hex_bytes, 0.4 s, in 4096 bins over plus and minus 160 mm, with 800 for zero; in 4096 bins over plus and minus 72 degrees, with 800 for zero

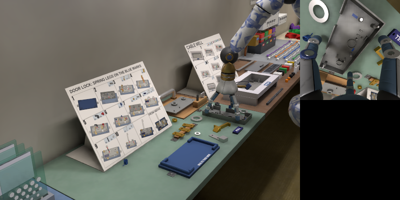R 324 571 1322, 0 100 0, -57 1 -82, 142, tips 0 -82 147, 71 41 147, -71 41 147. Base. Camera 1426, -1 36 93, 100 2 0

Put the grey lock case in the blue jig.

7FC80187E80080080005B8008408007CE7E77FF8327E77FF800800800
